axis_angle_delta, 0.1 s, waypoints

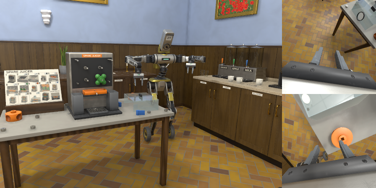R 459 -473 165, 15 0 -99, -11 -99 -2, 64. L 478 142 286, 53 -36 -77, -56 -83 0, 40. Base. Camera 2673 -1188 565, -93 31 -21, 31 95 2

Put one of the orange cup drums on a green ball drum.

right position: -0.4 -4.7 -1.9; rotation: -0.01 0.97 -0.25 6.3
left position: 0.0 0.0 0.0
base: 0.0 0.0 0.0
